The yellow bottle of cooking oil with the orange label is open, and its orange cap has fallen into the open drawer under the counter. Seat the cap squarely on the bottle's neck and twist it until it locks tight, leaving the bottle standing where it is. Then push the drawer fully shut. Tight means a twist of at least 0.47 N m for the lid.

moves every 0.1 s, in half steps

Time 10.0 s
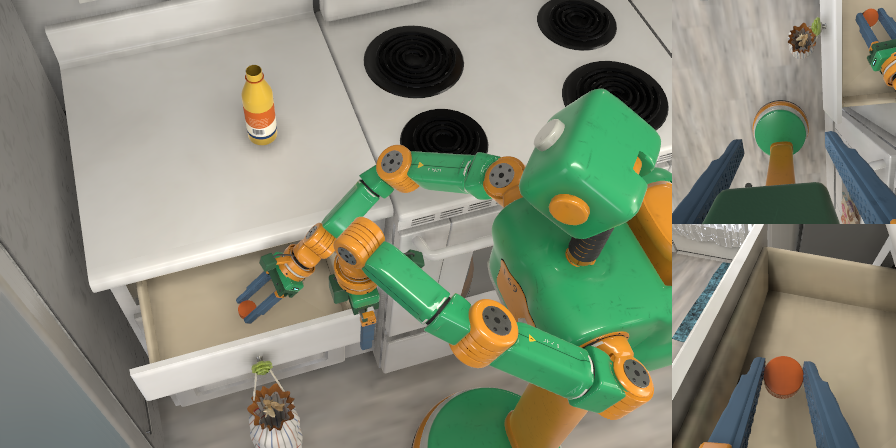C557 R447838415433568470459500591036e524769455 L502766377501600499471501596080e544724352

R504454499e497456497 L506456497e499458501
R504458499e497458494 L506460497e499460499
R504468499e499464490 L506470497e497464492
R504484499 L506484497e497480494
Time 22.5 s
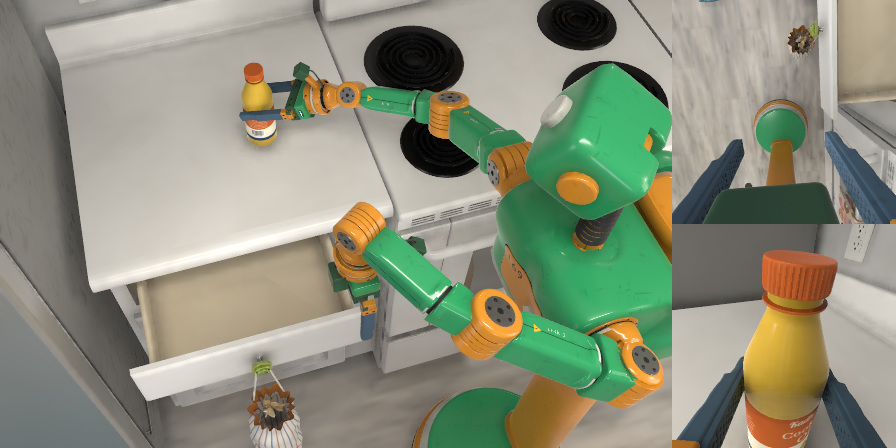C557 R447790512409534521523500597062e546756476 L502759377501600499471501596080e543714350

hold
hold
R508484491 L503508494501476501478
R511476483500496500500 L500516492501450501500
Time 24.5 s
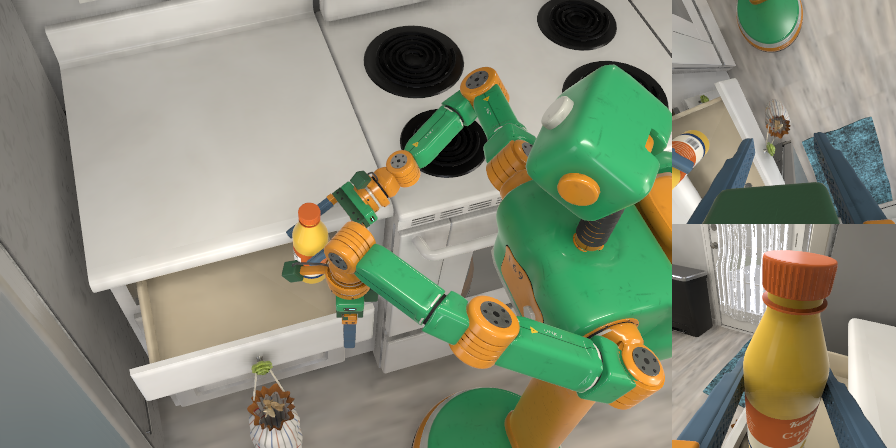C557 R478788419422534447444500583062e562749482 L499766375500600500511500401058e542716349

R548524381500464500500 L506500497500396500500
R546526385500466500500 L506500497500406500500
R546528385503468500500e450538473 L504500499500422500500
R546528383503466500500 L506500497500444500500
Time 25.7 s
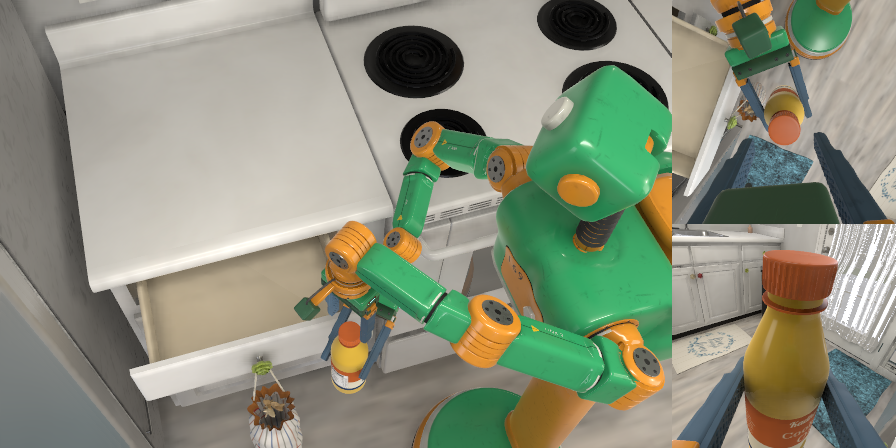C557 R497800370456535417412500547062e540767466 L499766375500600499574500432058e543715349

hold
hold
R501498499
R501500501
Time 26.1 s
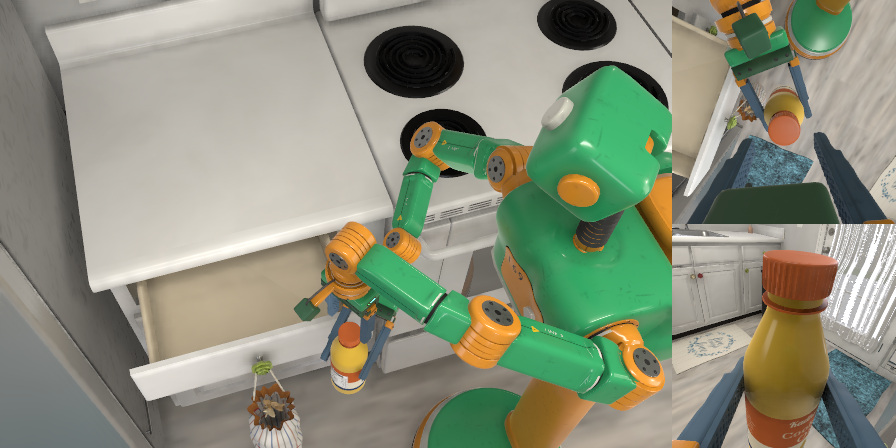C557 R497800370456535417412500547062e540767466 L499766375500600500574500432058e543715349

hold
hold
hold
L506502497
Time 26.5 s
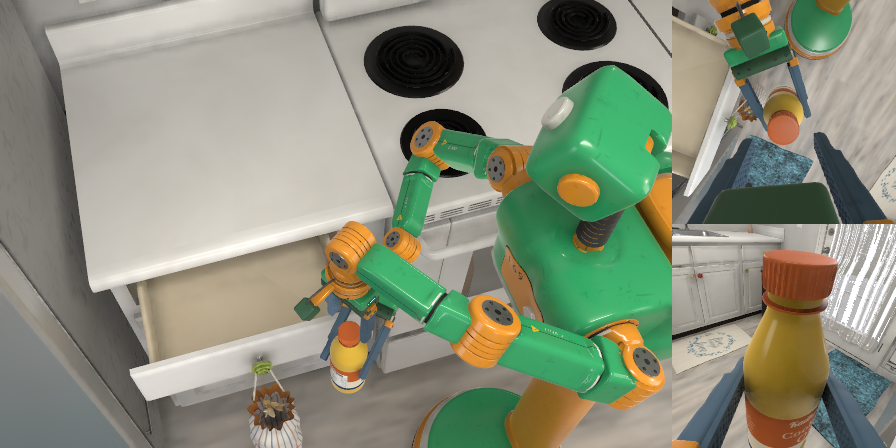C557 R497801370456535417412500547062e540767466 L499766375500600500573500432058e543715349

L507514499
L506528500
L506538500
L504540499
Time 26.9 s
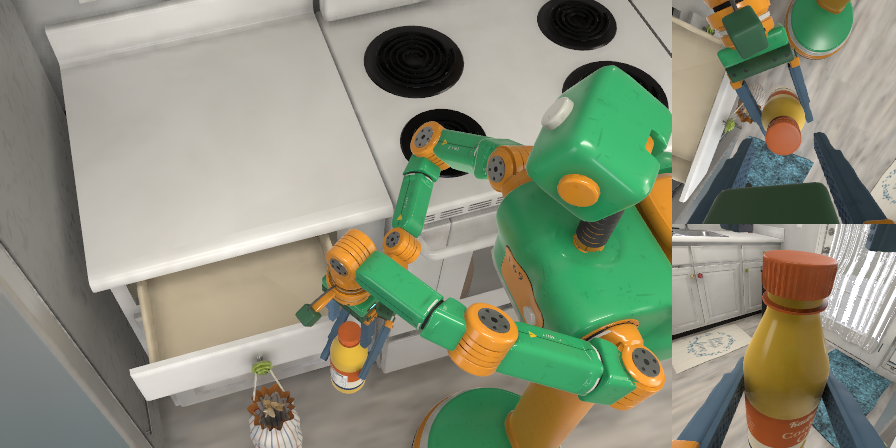C557 R497801370456535417412500547062e540767466 L499772375500600499574499432058e542716347

L504534499
L504524499501500501460
L506512500501500501460
L506504497500500500460
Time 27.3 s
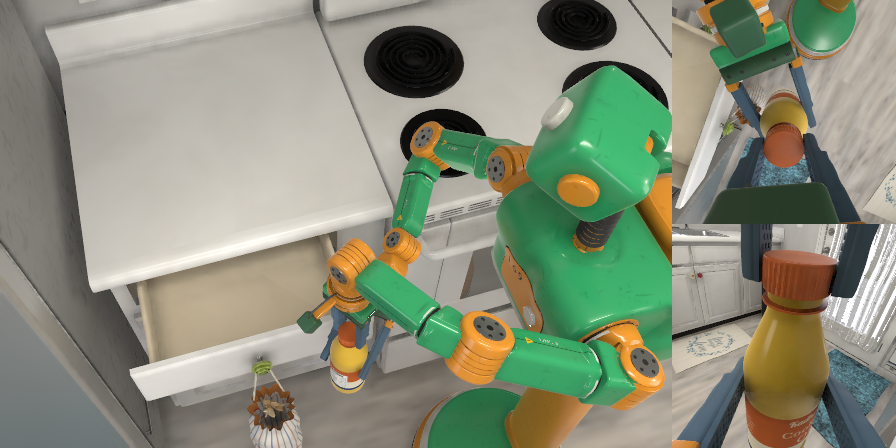C557 R497801370456534417412500547062e540767466 L499777375500600500574500432037e541718345

L506500497500500500490
L504500499500504500490
L504500499500526500490
L504500499500552500500
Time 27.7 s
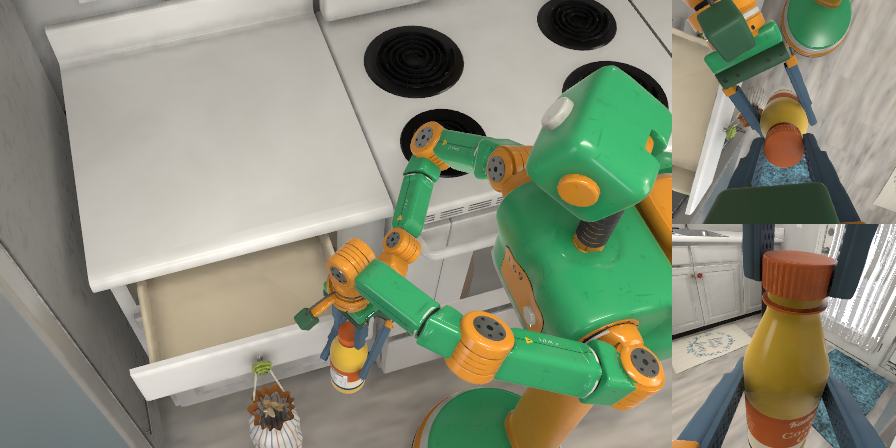C557 R497801370456534417412500547062e540767466 L499777375500600500564500423036e541718345

L506500497500576500500
L506500497500594500500
L506502497500602500500
L504500499500604500500
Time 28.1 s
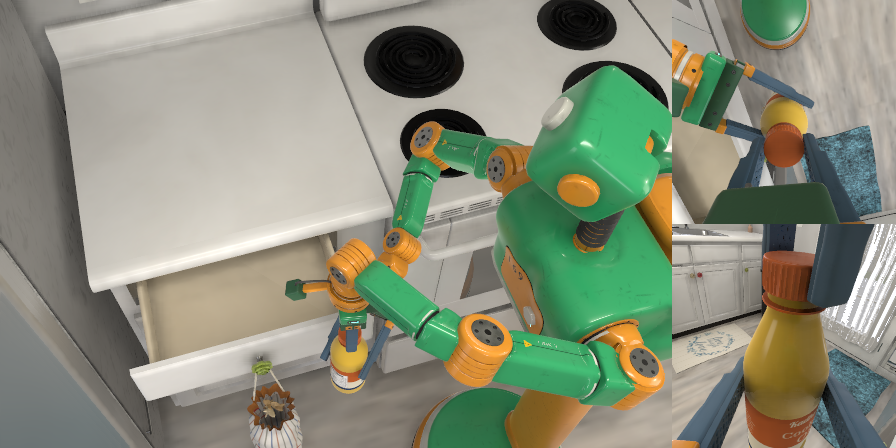C557 R497801370456535417412500547062e540767466 L499777375500600500501500400036e540720345

L504500499500604500500
L504500499501604501500
L506500497501604501500
L506500497500604500500
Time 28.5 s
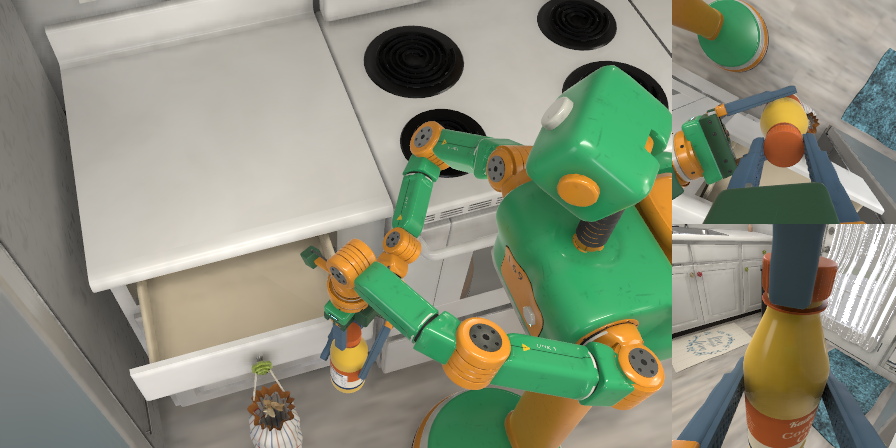C557 R497801370456535417412500547062e540767466 L499777375500600500432500427036e540721344

R501498499 L506500497500604500500
L504500499500604500500
L504500499500604500500
L506500497500604500500
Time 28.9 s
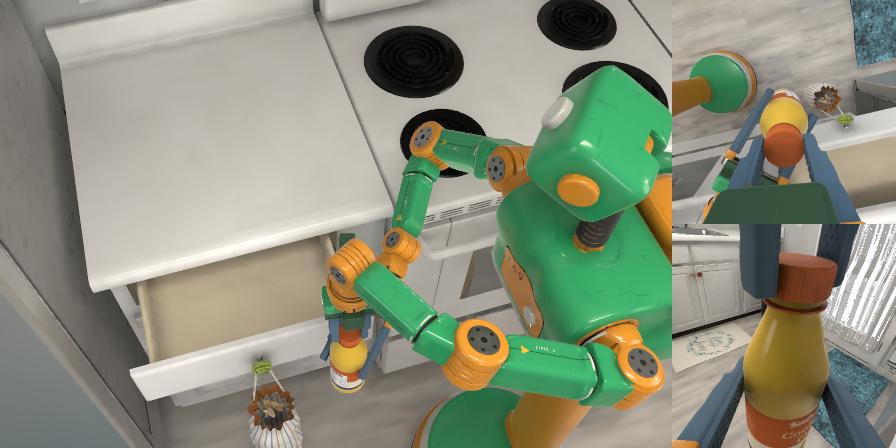C557 R497801370456535417412500547062e540767466 L499777375500600499401500485036e540722344

L506500497500606500500
L506500497500604500500
L506500497500602500500
L506500497500604500500
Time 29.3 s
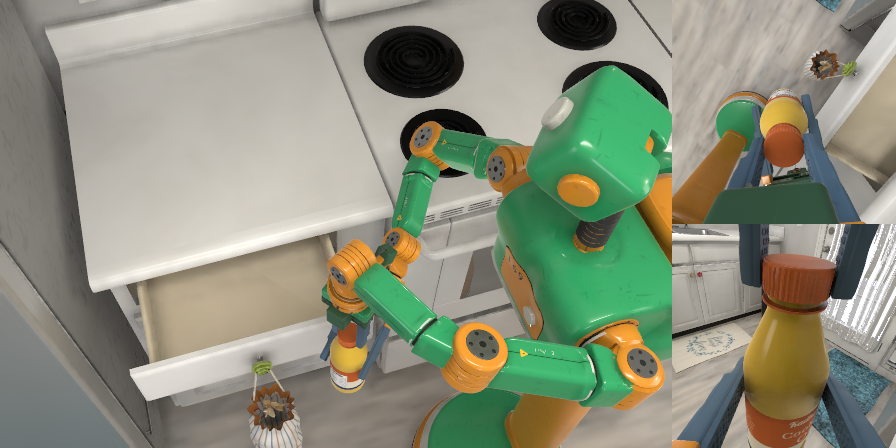C557 R497801370456535417412500547062e540766466 L499777375499600500424500565036e540723343

L506500497500604500500
L507500499500604500500
L507500499500604500500
L506500497499602499500
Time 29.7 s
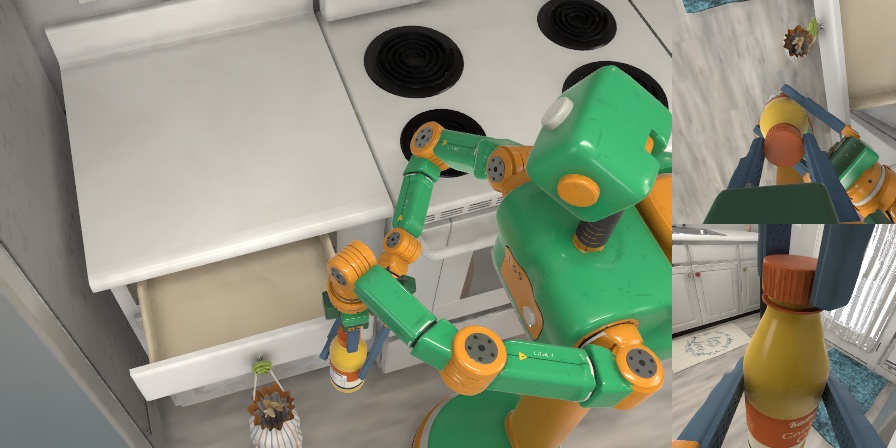C557 R496801370455535418412500548062e540767466 L499777375499600501489499599036e539724343

L507500499499590499500
L507502499497572500500
L508500497499544499500
R510500496499492499500 L508500497500522500500
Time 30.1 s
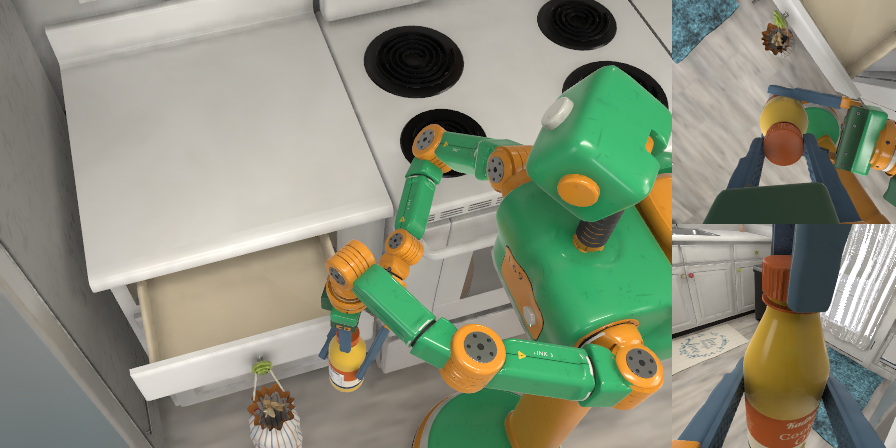C557 R496801370452535419414500551061e541768466 L499777375500600500527500596037e539724344

L506500497500512500500
hold
hold
L506500500500508500521
